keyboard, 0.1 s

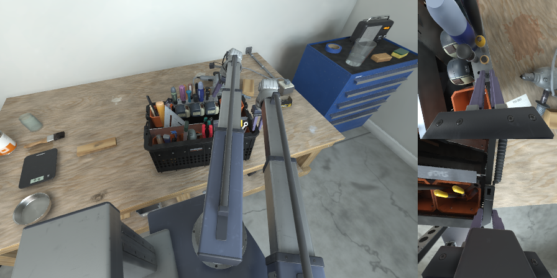R 236 694 626, 0 100 0, 99 0 16, 21. L 31 677 867, -38 92 -1, -3 0 100, 9. Camera 934, 0 78 62, 100 0 0

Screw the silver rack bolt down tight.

R> x3 L> e6 x2
